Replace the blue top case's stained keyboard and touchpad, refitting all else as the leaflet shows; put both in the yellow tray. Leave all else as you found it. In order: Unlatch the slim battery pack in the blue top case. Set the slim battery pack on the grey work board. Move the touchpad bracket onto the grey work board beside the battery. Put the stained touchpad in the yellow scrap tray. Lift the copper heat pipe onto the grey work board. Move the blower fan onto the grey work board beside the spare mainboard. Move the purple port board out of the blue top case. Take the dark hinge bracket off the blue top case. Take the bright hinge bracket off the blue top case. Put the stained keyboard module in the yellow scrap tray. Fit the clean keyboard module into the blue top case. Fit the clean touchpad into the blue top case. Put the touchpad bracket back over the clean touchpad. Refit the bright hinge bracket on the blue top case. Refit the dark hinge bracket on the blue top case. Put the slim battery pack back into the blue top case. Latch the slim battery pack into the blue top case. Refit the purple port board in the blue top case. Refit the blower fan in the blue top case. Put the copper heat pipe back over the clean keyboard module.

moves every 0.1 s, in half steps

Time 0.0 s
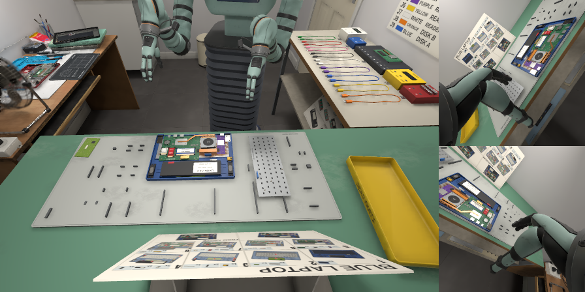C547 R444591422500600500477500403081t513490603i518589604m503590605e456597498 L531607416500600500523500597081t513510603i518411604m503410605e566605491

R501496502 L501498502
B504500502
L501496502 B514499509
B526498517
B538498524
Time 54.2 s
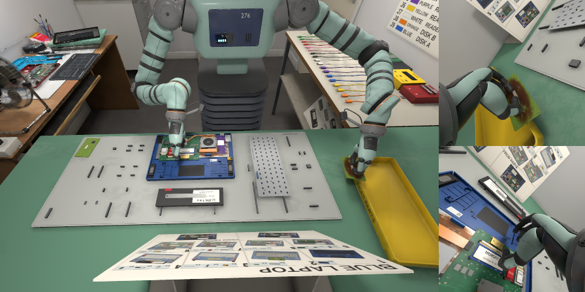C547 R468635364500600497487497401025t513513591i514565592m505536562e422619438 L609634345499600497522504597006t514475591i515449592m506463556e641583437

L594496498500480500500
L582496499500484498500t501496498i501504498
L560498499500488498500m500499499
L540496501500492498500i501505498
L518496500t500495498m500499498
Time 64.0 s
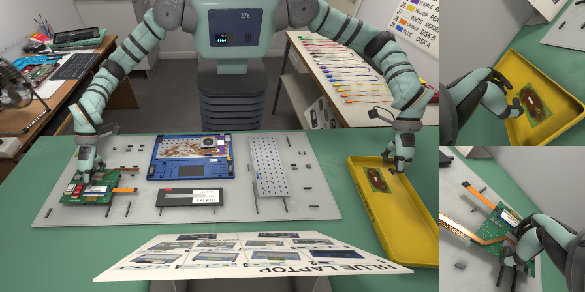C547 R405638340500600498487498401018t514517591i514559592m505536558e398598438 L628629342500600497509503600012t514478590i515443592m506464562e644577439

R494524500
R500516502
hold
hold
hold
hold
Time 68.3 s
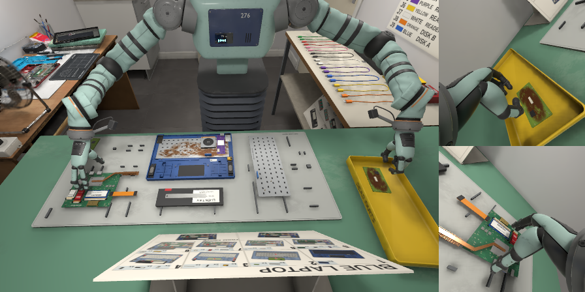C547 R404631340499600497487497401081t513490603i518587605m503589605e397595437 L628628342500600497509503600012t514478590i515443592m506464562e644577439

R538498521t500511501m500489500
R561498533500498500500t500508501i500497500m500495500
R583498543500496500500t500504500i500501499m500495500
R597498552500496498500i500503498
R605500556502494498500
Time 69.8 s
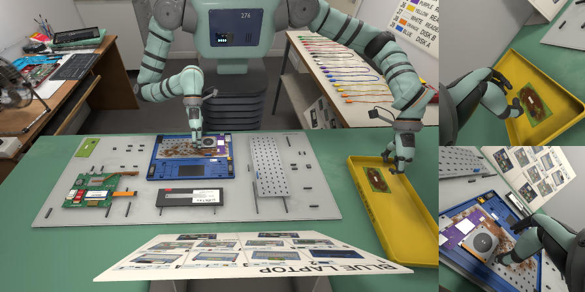C547 R485632380500600499501499400060t513506605i517579607m503577605e424620438 L628629342500600497509503600012t514478590i515443592m506464562e644577439

R553498531t500497500i500505498m500501500
R534498521i501505498
R516498510i501506498
Ri500504498
R498498502500500498500i500504498
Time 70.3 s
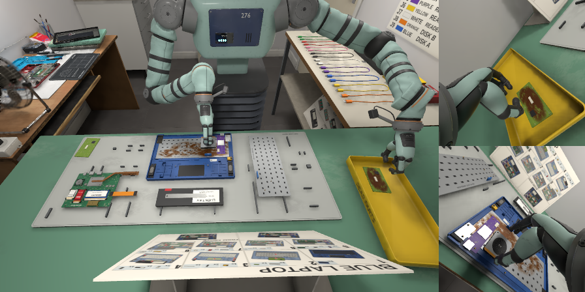C547 R492632383500600499502499400065t513501605i517579607m503578605e433623438 L628629342500600497509503600012t514478590i515443592m506464562e644577439

Ri500504498
Rt500502500i500507498m500499500
Rt500509500i500502499m500497500
Rt500515500i500497501m500495500
Rt500516500i500494501m500495500
Rt500492500i501502498m500503500
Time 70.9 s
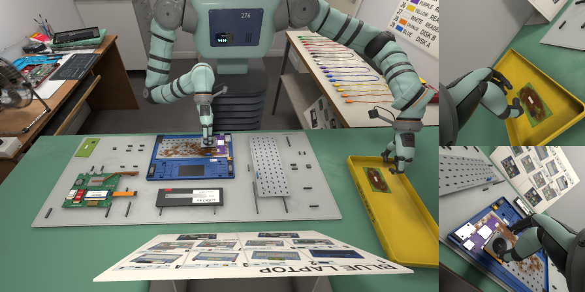C547 R491632383500600499502499400049t513513605i517577608m503574605e432623438 L628629342500600497509503600012t514478590i515443592m506464562e644577439

hold
Rm500504500
Ri500500499
hold
R496498502
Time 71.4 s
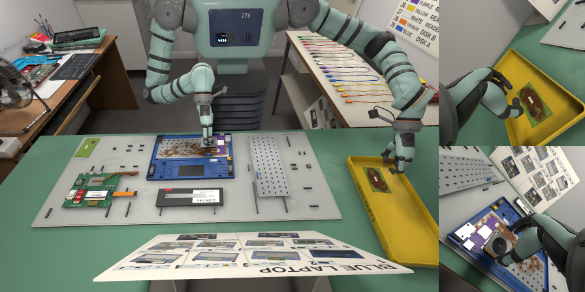C547 R491632383500600499502499400065t513501605i518579605m503578605e432623438 L628629342500600497509503600012t514478590i515443592m506464562e644577439

hold
hold
hold
R498512502
R496526502
R496528502
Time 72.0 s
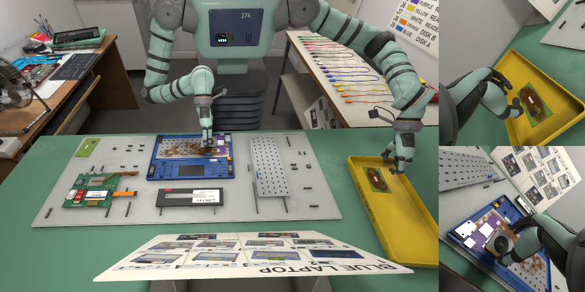C547 R491635383500600499502499400065t513501605i518578605m503578605e430623439 L628629342500600497509503600012t514478590i515443592m506464562e644577439

R498524502
R498518502
R498512502
hold
hold
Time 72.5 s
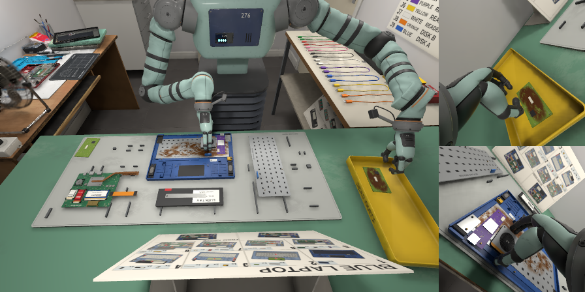C547 R491640383500600499502499400065t513501605i518578605m503578605e428622440 L628629343500600497509503600012t514478590i515443592m506464562e644577439

Rt500501500i500497500m500497500
Rt500503500i500494500m500495500
hold
Rt500504499i500494500m500495500
Ri500494500m500495500
Rt500504500i500499500m500495500
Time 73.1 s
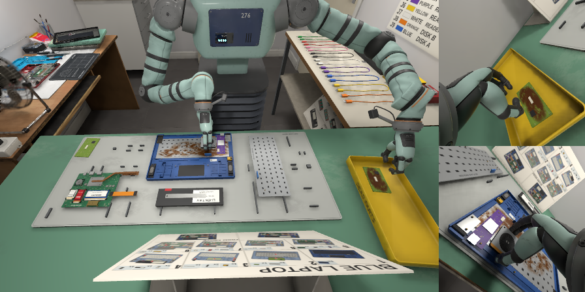C547 R491640383500600499502499400055t513505604i518571605m503573605e428622440 L628629342500600497509503600012t514478590i515443592m506464562e644577439

Rt500506500m500495500
Rt500502500m500495500
Rt500504500i500497500m500499500
Rt500507500i500495500
hold
Ri500495500m500498500
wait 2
R498498502 L480496508i500501500
R498494502 L460498517
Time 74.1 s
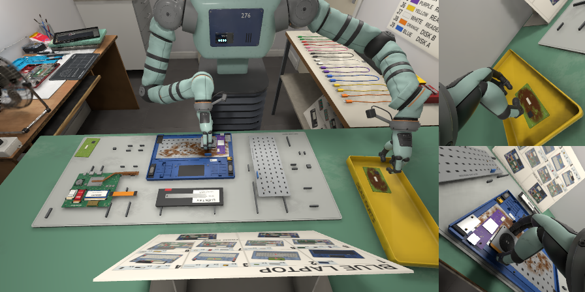C547 R491640383500600499502499400053t513506604i518571605m503572605e428622440 L626629343500600497509503600012t514478590i515443592m506464562e644577439

R498490504 L436500527
R498484504 L415500535500498500500
R494476502500498500500e500496490 L399500540e494524504
R486470498500494500500 L389500544500498500500
R458474491500490500500 L387502546502498500500
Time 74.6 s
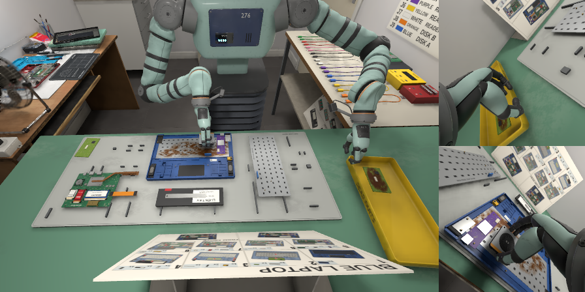C547 R488635383500600499505499400052t513506604i518571605m503572605e428622439 L600630354500600497507503600012t514478591i515444592m506464562e643582441

R430482487500484500500 L385504546502496500500
R410490484500476500500 L385502546
R402496484500470500500 L385500546502498502500
R400498482500464500500 L385502546502496502500
R400498482500462500500 L387504544502496500500
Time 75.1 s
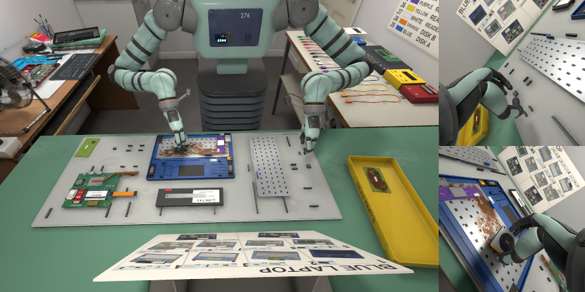C547 R463634378500600500532500405052t513506604i518571605m503572605e401605445 L569631367500600498503502600012t514478591i515444592m506464562e633595434

R398498482500460498500 L387502544502498500500
R400500480500460498500 L389502546502498500500
R400498480500460500500e458426523 L389504546502496500500
R400498482500458500500e472442516 L389504544
R400498480498460500500e484460508 L389502546500498500500
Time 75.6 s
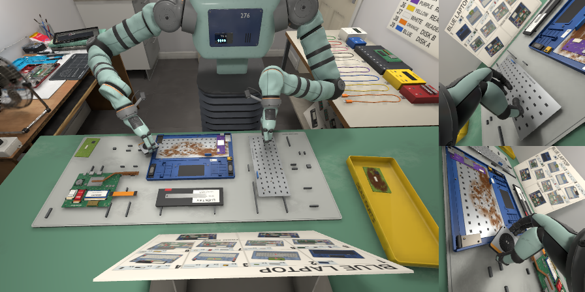C547 R435634373501600500566500425052t513506604i518571605m503572605e386583454 L538633379500600499500501600012t514478591i515444592m506464562e609611425

R402498480498462500500e494480498 L389502546500496500500
R404498482500464500500e500496488 L391502546
R406498482500466500500 L395504544502498500500
R412504484500472502500 L409502538
R424510487500478502500 L427500531e426508511
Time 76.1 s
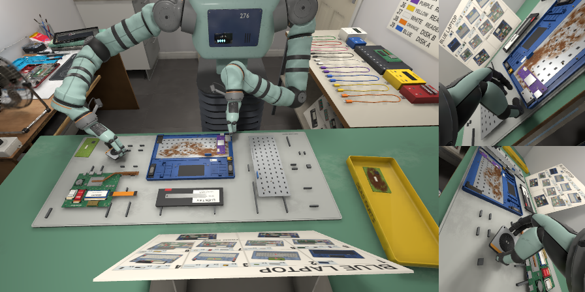C547 R411635368502600500584499446052t513506604i518571605m503572605e386581451 L512634389500600500498500600012t514478591i515444592m506464562e578622427

R454520493500486502500 L448500525e450500505
R482526498500492502500 L466498517e466498501
R498524500 L486498510
R502516502 L498498504
hold
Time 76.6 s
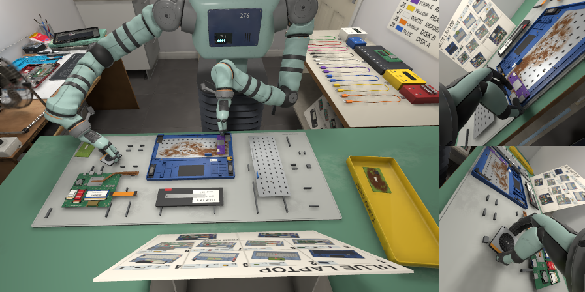C547 R404641367502600500588499452052t513506604i518571605m503572605e388585447 L503635393500600500498500600012t514478591i515444592m506464562e570622428

hold
R502498502t502506500i499495500
L502496502500498500500
hold
hold
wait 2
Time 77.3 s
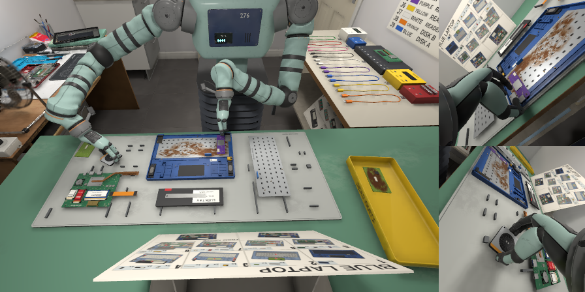C547 R404641367501600500588499452052t513506604i517571605m503572605e388585447 L503634393500600500497500600012t514478591i515444592m506464562e569623429

L504498502
L504500500
L504498500
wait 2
Rt501505500i500496500
Rt500502500i500499500m500499500
Rt500499500i500501500m500501500
Ri500501500
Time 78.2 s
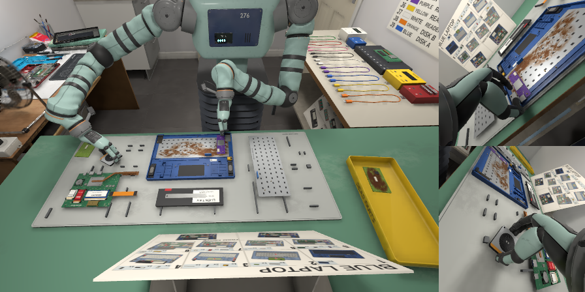C547 R404641367501600500588499452055t513505604i517572605m503573605e388585447 L504635393500600500497500600012t514478591i515444592m506464562e570623429

Rt500498500i500502500m500502500
Rt500497500i500502500m500503500
Rt500494500i500505500m500506500
Rt500493500
hold
Rt500496500
Rt500499500i500501500 L502498502
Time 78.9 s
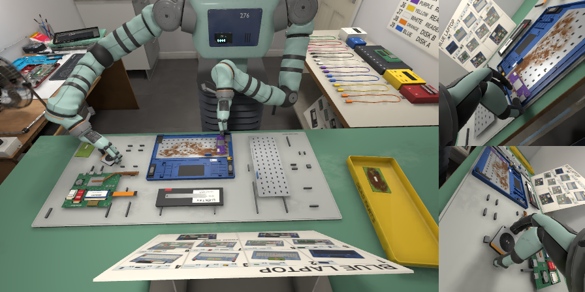C547 R404642367501600500588499452067t513498604i518578605m503577605e388586447 L504635393500600500497500600012t514478591i515444592m506464562e570623429

Rt500502500m500502501
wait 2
Rm500503500
R502496502 L502498502
R502484502 L500510502
R502468502 L498526504
R502454502m500499500 L500528504
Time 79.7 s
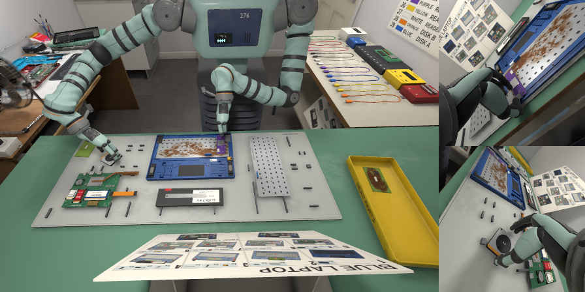C547 R404637367501600500588499452066t513500604i518578605m503580605e388584447 L503639393500600500497500600012t514478591i515444592m506464562e571622428

R502448502m500498500 L502524502
R502454502 L502518502
R502464502 L502512502e510492486
R502478502 L502504502e506494488
Le502498494
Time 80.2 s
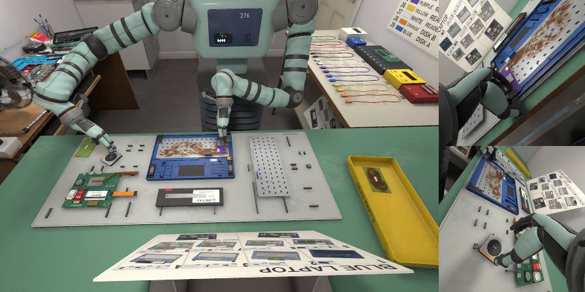C547 R404629367501600500588499452065t513500604i518578605m503578605e386578448 L503643393500600500497500600012t514478591i515444592m506464562e574621426

hold
L502498502500502500500
hold
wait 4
R504496502
hold
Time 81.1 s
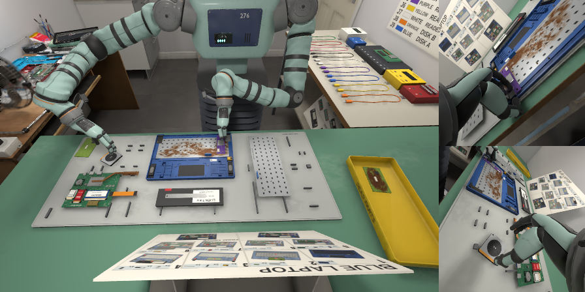C547 R404629367501600500588499452065t513500604i518578605m503578605e386578448 L503643393500600500498500600012t514478591i515444592m506464562e574621425

R504496502
hold
hold
Lt500495500i500505500
hold
Li500505500
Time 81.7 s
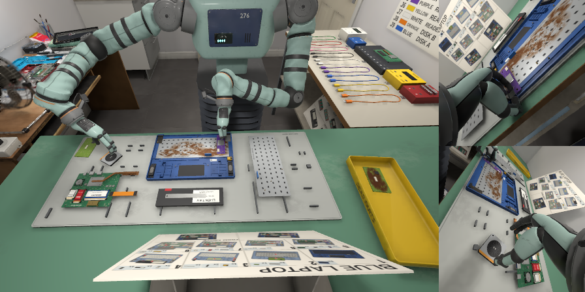C547 R404629367501600500588499452065t513500604i518578605m503578605e386578448 L503643393500600500498500600006t514475591i515448592m506464562e574621425

Li500505500
Lt500498500i500505500
Li500500499
Lt500498500i500499500
Lt500501499i500503499
Lt500499498i501506498m500500499
Lt501497498i502508497m500500497
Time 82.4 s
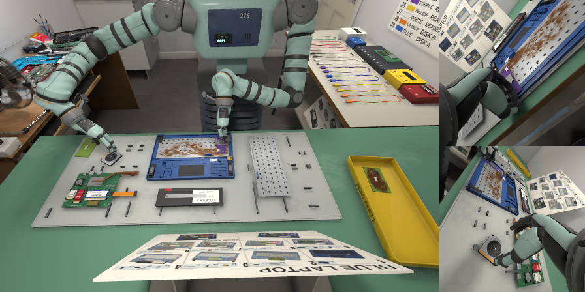C547 R404629367501600500588499452065t513500604i518578605m503578605e386578448 L503643393500600500498500600003t514473590i515450592m506464562e574621425

Lt501496498
L500496502t501495498i501507497m500500497
Lm500500497
hold
Lm500500497
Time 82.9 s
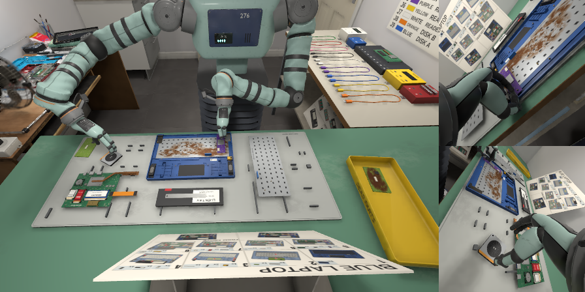C547 R404629367501600500588499452065t513500604i518578605m503578605e386578448 L503643393500600500498500600002t515473590i515452592m506464557e574621425

hold
Rt500498500i499503500m500491499
Rt500494500i497507500m501470486 Lm500499498
Rt500491499i496509499m501463470
Rt500491499i496507498m501471461
Rm501487472
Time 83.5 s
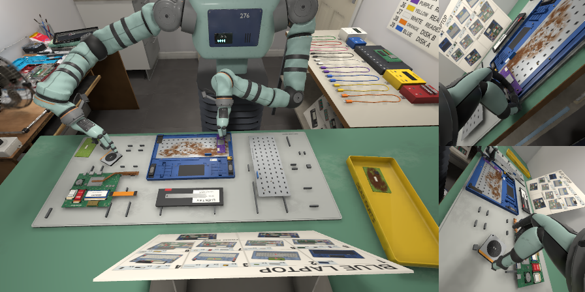C547 R404629367501600500588499452059t513492604i514588604m504540577e386578448 L503643393500600500498500600003t515473590i515452592m506463554e574621425

hold
Rm501499495
hold
R504496504t500507501i500496501m500500499
R516498510500496502500t500511499i500491497 L502494502
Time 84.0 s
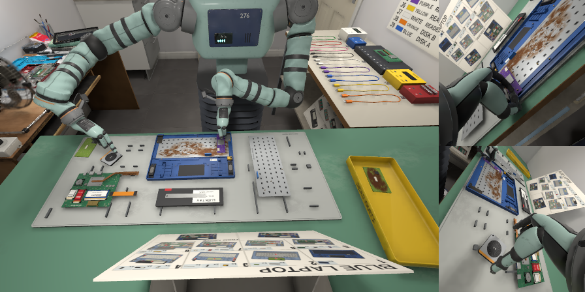C547 R405629367501600500588499452057t513491604i513585605m505537562e385578448 L503643393500600500498500600003t515473590i515452592m506463553e574621425

R532500519500492502500t500514493i500488491 L502492502
R551504531502486504500t500513488i500491489 L502488502
R567506541502478506500t500510488i500492488 L502484502
R581508547504470508500t501511492i501491493 L504474502
R589510552504466510500t501510497i501490497 L514468502
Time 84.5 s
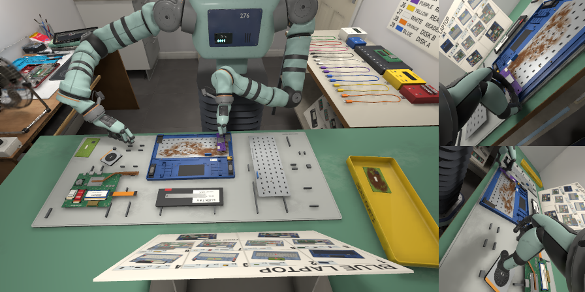C547 R419631376496600501595505468028t513511592i513567592m505537562e385578450 L503639393500600500498500600003t515473590i515452592m506463553e573622426

R591510554504464512500i501495499 L542472501
R587510552502466510500t500503500i501495500 L570484499e554506511
R575506543502474508500i501496500 L582502499e580496503
R559504535502480504500i500496500 L574518499e584488499
R542502527500488502500t500501499 L546528501e562486495
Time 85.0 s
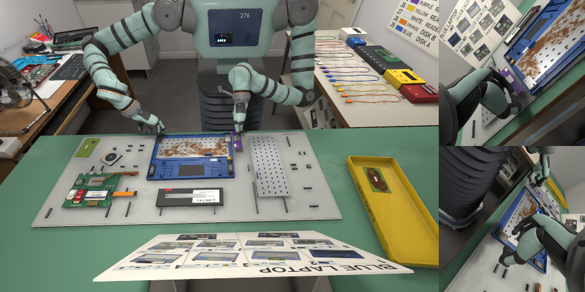C547 R440634387486599500599514495017t514518591i514559591m505537562e386580448 L520638393500600500498500600003t515473590i515452592m506463553e588622429

R528502518500494502500 L518532502
R514500510t500502499i500497499m500500499 L504524500
Rt500502500i500500501m500499500 L500514500
Ri500499500m500500499 L502506502
Rt500503500i500498499m500500498
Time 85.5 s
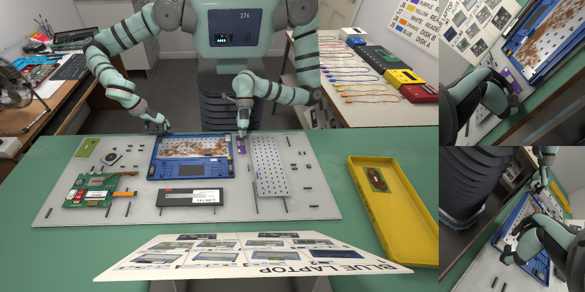C547 R444635390485599500599515497014t514520590i514557592m505536562e387581447 L522644392500600500498500600003t515473590i515452592m506463553e593620428

Rt501501501i500501500m500500501 L502498502
Rm500500501
Lt500496499i501504498
Lt500499499i500501499
Lt500501500i500499500
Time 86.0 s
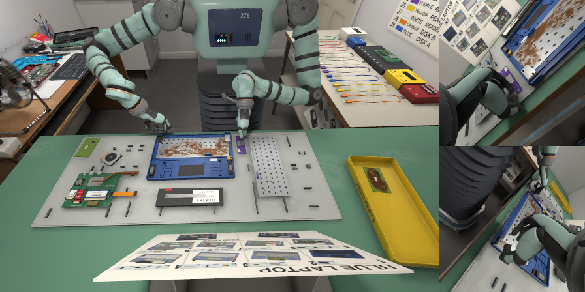C547 R444635390486599500599514497013t515521591i514558592m505536562e387581447 L522644393500600500498500600003t515473590i515452592m506463553e593620428

Rt500500499 Lt500502500i500498500
Lt500502500i500498500
Lt500503500i500497500
Lt500506501i499493500m500500502
Lt500503500m500500505
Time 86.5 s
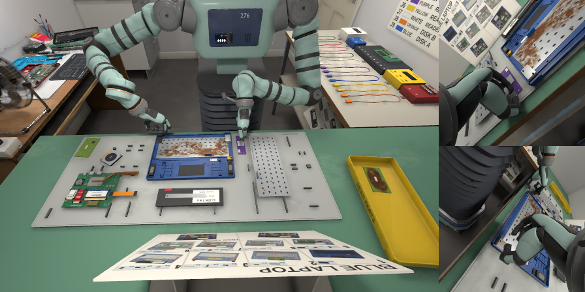C547 R444634390486599500599514497013t515521590i514558592m505536562e387581447 L522644393500600500498500600009t515477590i515447592m506463554e593620428

Lm500501506
Lm500501506
hold
hold
L502482502500502500500i500499499m499499501
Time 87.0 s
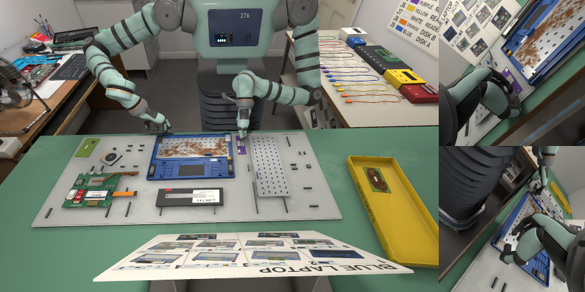C547 R444634390486599500599514497013t515521590i514558592m505536562e387581447 L522644393500600500498500600012t515478590i514443592m506464561e593620428

L502468502500506500500t499500500
L500468502500520500500i500499500
L498474500502534500500m500500501e533464459
L496478500504544500500e541452449
L492480500506550500500e539448453
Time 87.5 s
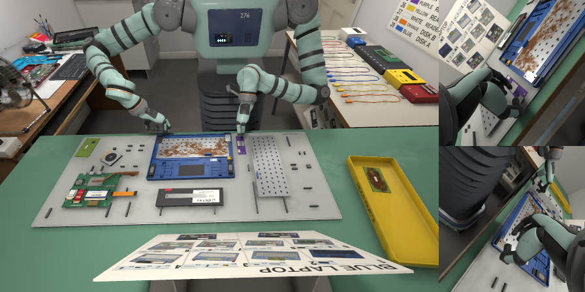C547 R444635390486599500599514497013t515521590i514558592m505536562e387581447 L521637392501600501522499598013t514478590i514442592m505463562e598614421

L490482500506552498500e533452459
L488486500506550498500e527454464
L486490500506550498500
L486490500506552498500
L486492500504552498500
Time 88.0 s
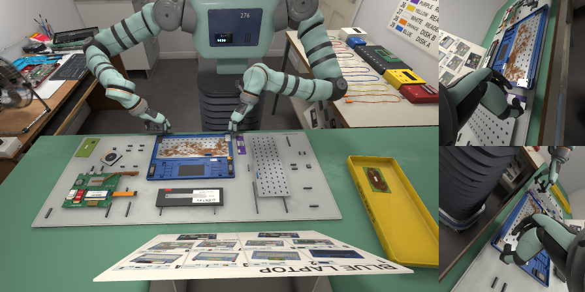C547 R444634390486599500599514497013t515521590i514558592m505536562e387581447 L517635392505600505565493576013t514478590i514442592m505463563e604602412

L486494500504552498500
L484496500504550498500
L484496500504550498500
L484498500504550496500
L482498500502548496500
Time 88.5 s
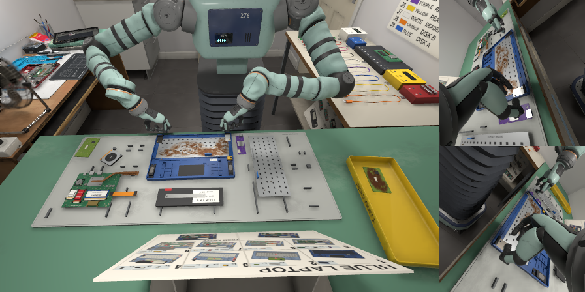C547 R444634390486599500599514497013t515521590i514558592m505536562e387581447 L513634392510599504591489541013t514478590i514442592m505463563e603595405

L482498500502542498500
L486498500502534498500
L490500500500524498500
L492498502500516500500
L496498502500508500500
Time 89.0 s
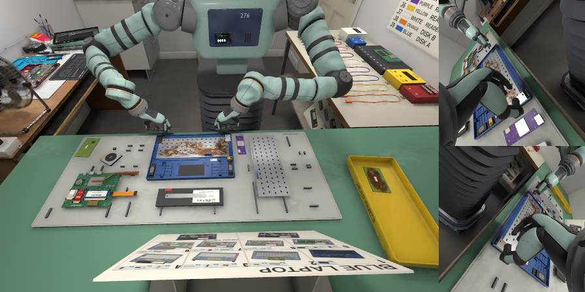C547 R444635390486599500599514497013t515521590i514558592m505536562e387581447 L509635391514599502599486508013t514478590i514442592m505463563e598592401

hold
hold
hold
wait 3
R502512508 L504510512
R500526516 L504524518
